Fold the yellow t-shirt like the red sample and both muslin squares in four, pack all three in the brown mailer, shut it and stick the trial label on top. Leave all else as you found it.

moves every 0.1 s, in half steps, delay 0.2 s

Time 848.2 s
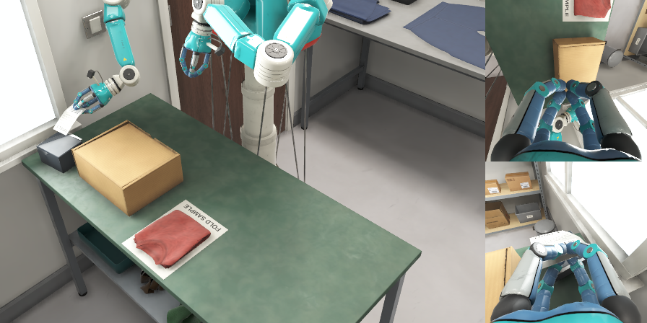C541 R350769640414532460491567574000t500493621i507500622m500506623r494500622e385696708 L457715602472595484503484401005t500509623i509500624m500491623r491500623e514682556

R544464476498504501500i487503492r518502488
R546472475498504501500i487503492r518502488
R548484471500504500500i487503492r518502488
R550490470i487503492r518502488
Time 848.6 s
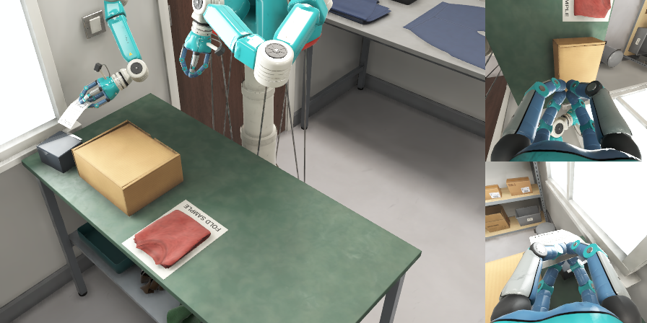C541 R359760635413531463493567574000t500493621i507500622m500506623r494500622e385693704 L457715602472595484503484401005t500509623i509500624m500491623r491500623e514682556

R552492470500502500500i487503492r518502488
R554494469i487503492r518502488
R554496469502502499500i487503492r518502488
R554496469i488503492r518503488
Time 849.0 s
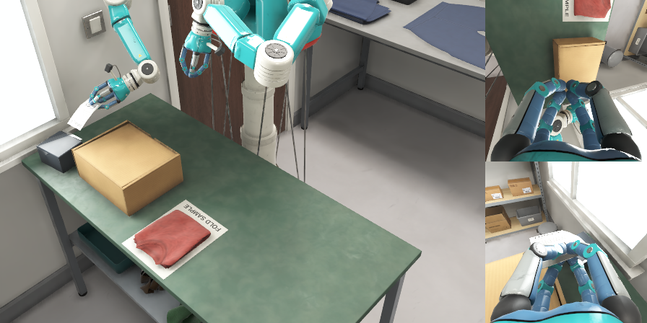C541 R370757629412532465494567574000t500493621i507500622m500506623r494500622e389695697 L457715602472595484503484401005t500509623i509500624m500491623r491500623e514682556

R552496470499502498500i488503492r518503488
R548498471i488503492r518503488
R545498473i488503493r518503488
R543500474502500499500i488503493r518503488
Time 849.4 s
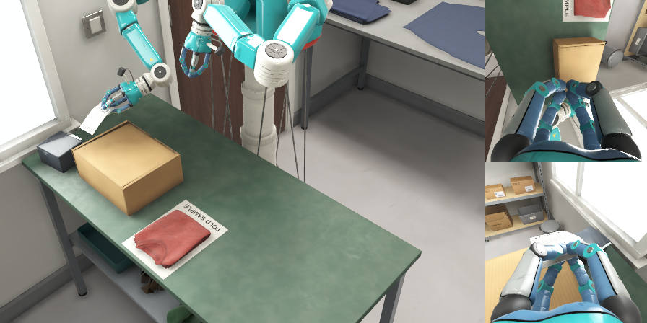C541 R381757622412533466496567574000t500493621i507500622m500506622r494500622e395698689 L457715602472595484503484401005t500509623i509500624m500491623r491500623e514682556

R542502476i488503493r518503488
R540504477i488503493r518503488e531508471
R537504479i488503493r518503488
R532504480i488503493r518503488
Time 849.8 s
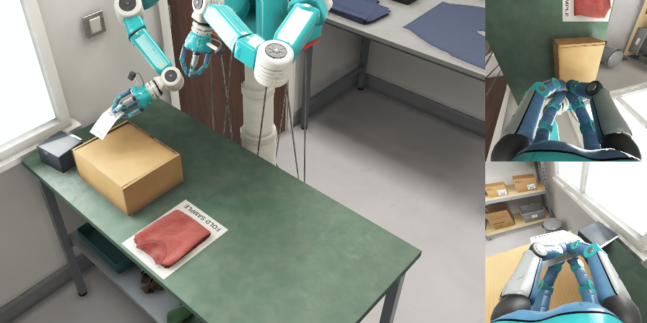C541 R391758616412533466497567575000t500493621i507500622m500506622r494500622e401701683 L457715602472595484503484401005t500509623i509500624m500491623r491500623e514682556

R530506484i488503493r518503488
R525504487499500498500i488503493r518503487
R521504488i488503493r518503487
R517502490i488503493r518503487
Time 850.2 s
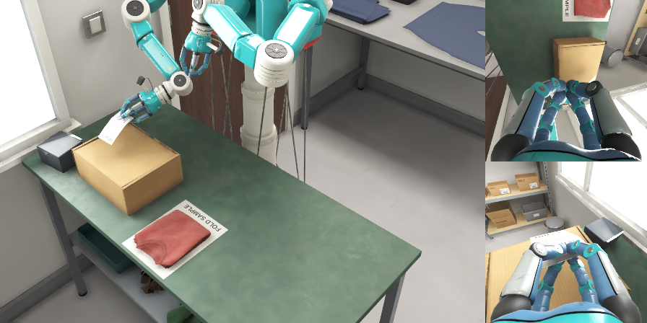C541 R398760611412533466497567575000t500493621i507500622m500506622r494500622e407703678 L457715602472595484503484401005t500509623i509500624m500491623r491500623e514682556

R509500496i488503493r518503487
R504498499502500499500i488503493r518503487
Ri488503493r518503487
Ri488503493r518503487
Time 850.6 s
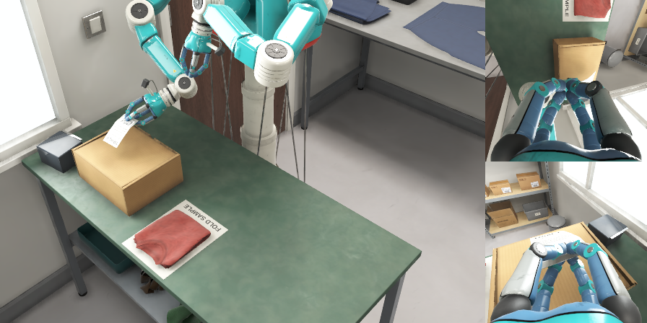C541 R401761609412534466497567574000t500493621i507500622m500506622r494500622e410704676 L457715602472595484503484401005t500509623i509500624m500491623r491500623e515682555

R501500502i488503493r518503487
R499508498i488503493r518503487
R499518496i488503493r518503487
R498524494i488503493r519503487
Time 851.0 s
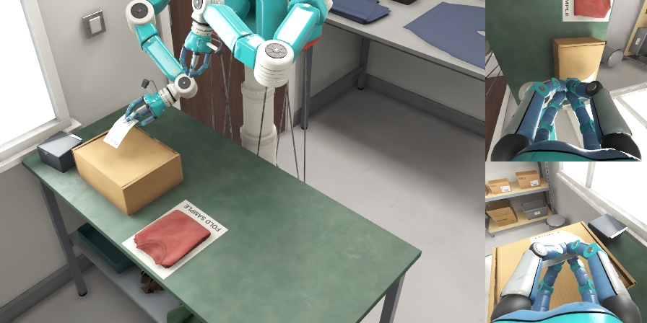C541 R401761609412535467498566575000t500493621i507500622m500506622r494500622e410704676 L457715602472595484503484401005t500509623i509500624m500491623r491500623e515682555

R500524493498502501500i488503493r519503487
R501526494i488503493r519503487
R502528496i488503493r519503487
R500526497i488503493r519503487
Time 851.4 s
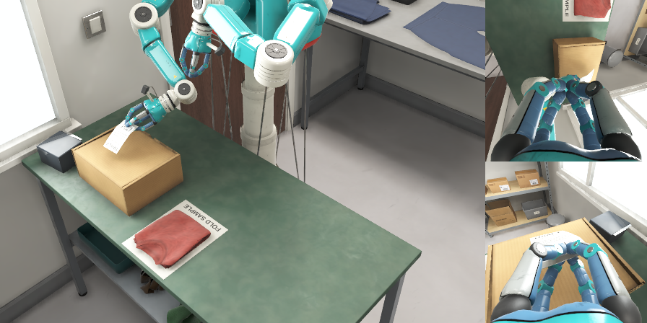C541 R400766607412534467498567575000t500493621i507500622m500506622r494500622e414707676 L457715602472595484503484401005t500509623i509500624m500491623r491500623e515682555

R502526499i488503493r519503487
R504524502502502496500i488503493r519503487
R507520503504502495500i489503493r519503487
R509518506503500493500i489503493r519503487
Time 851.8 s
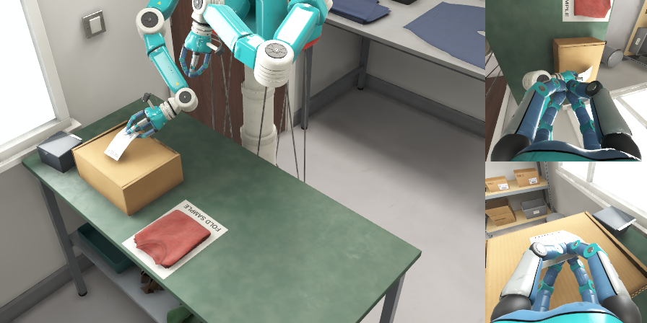C541 R400773607412534467498567574000t500493621i507500622m500506622r494500622e419712675 L457715602472595484503484401005t500509623i509500624m500491623r491500623e515682555

R509518509503500493500i489503493r519503487
R507514510503500493500i489503494r519503487
R507512507503500493500i489503494r519503487
R506510505501500492500i489503494r519503487
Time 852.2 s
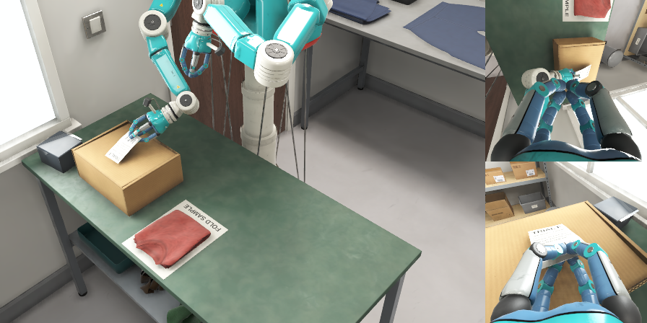C541 R402778608413539469502565576000t500493621i507500622m500506622r494500622e420714676 L457715602472595484503484401005t500509623i509500624m500491623r491500623e515682555

R503510505501500492500i488503494r519503487
R503508505503500493500i488503494r519503487
R505504504504500495500i489503494r519503487
R504502502502500496500t500505497i489503493r519503486
